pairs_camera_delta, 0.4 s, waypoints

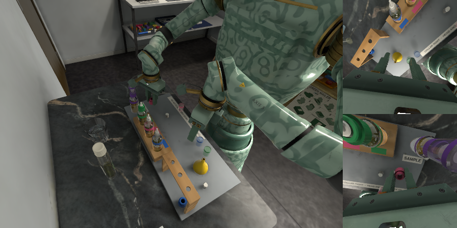R -88 -61 762, -6 68 73, -79 -48 37, 25. L 78 56 544, -21 70 69, 51 -52 68, 54. Base. Camera 607, 6 -67 -74

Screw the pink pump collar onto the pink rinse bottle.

R: position x=+5 y=-37 z=-83 rotation rx=+1.0 ry=-7.5 rz=-8.9 grip=-9 | L: position x=-30 y=-4 z=+28 rotation rx=-0.2 ry=-17.6 rz=+0.2 | base forward=+0 left=+0 turn_left=+0.0
